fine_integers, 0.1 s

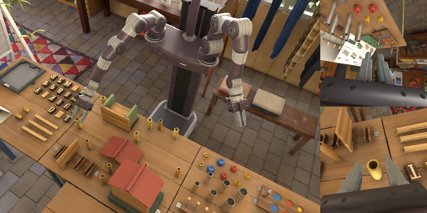R 709 -316 95, 79 3 -61, 4 -100 0, 52. L 347 524 282, 50 58 -65, -76 65 1, 14. Base. Camera 1216 467 1352, -54 -27 -80, -51 86 6
70859,-31645,9542,-28113,-548,-13747,5191,34709,52429,28201,-9625,21043,4543,1380,0,0,0

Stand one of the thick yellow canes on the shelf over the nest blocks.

70914,-31661,9533,-28113,-551,-13767,5191,34730,52426,28192,-9627,21049,4541,1380,2,4,1
